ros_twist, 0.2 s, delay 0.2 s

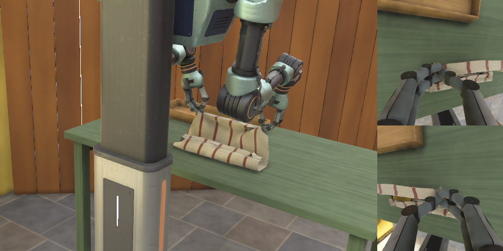R 440 -130 127, 13 30 -95, 5 -95 -29, 0, tips 0 -6 145, 12 7 146, -12 4 146. L 441 135 125, 13 -29 -95, -3 -96 29, 0, tips 0 6 145, 12 -6 146, -12 -4 145. Base. Camera -1011 -733 660, 80 50 -34, 55 -83 6

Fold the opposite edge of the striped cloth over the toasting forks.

right_twist: {linear: {x: -0.157, y: -0.003, z: 0.064}, angular: {x: 0.11, y: -0.19, z: 0.03}}
right_gripper: {position: 0.000}
right_thumb: {thumb_x: 0.000, thumb_y: 0.000, thumb_z: 0.000}
right_index: {index_x: 0.000, index_y: 0.000, index_z: 0.000}
right_middle: {middle_x: 0.000, middle_y: 0.000, middle_z: 0.000}
left_twist: {linear: {x: -0.152, y: -0.002, z: 0.075}, angular: {x: -0.13, y: -0.16, z: 0.01}}
left_gripper: {position: 0.000}
left_thumb: {thumb_x: 0.000, thumb_y: 0.000, thumb_z: 0.000}
left_index: {index_x: 0.000, index_y: 0.000, index_z: 0.000}
left_middle: {middle_x: 0.000, middle_y: 0.000, middle_z: 0.000}
cmd_vel: {linear: {x: 0.000, y: 0.000}, angular: {z: 0.00}}
